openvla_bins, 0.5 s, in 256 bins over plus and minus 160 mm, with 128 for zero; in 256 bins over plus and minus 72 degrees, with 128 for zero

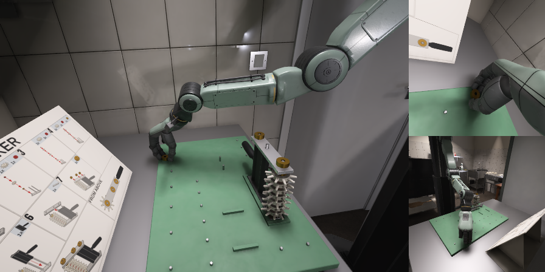R -144 73 709, 4 89 46, -86 -21 47, 24, tips 19 34 149, 31 78 150, 8 77 150, -13 48 80. Base. Camera 422, -4 -89 -46

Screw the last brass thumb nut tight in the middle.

128 128 128 128 128 128 11 129 130 128 128 126 128 128 126 128 128 128 128 128 128 128
